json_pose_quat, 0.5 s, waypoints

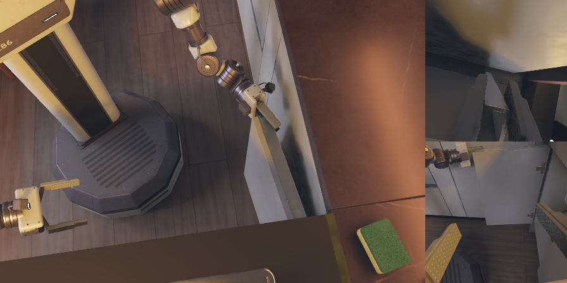R 338 -155 768, 34 87 -35, 94 -30 17, 104. L 492 395 701, 100 -4 0, 0 0 100, 24. Camera 746 -2 1759, -30 20 -93, 62 78 -3
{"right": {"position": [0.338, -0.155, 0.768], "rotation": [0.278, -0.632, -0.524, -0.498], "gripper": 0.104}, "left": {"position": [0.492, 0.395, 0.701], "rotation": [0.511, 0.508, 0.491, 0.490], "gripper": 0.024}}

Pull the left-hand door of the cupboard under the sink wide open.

{"left": {"position": [0.504, 0.412, 0.699], "rotation": [0.498, 0.496, 0.505, 0.501], "gripper": 0.018}}
